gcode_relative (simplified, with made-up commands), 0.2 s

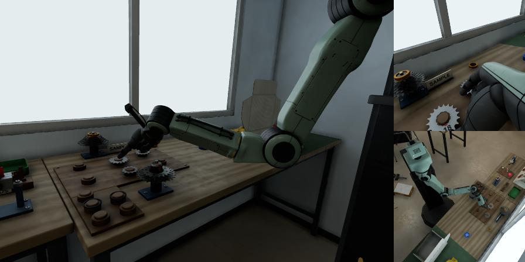R 484 509 61, 38 57 -73, 85 -53 2, 55, tips 20 5 148, 20 107 150, 8 52 89, -14 48 80. Base. Camera -327 555 331, 91 -35 -23, -34 -94 6

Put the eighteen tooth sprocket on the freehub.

G91 G1 X6.0 Y10.1 Z-6.6 A0.0 B0.0 C0.0 S55.5
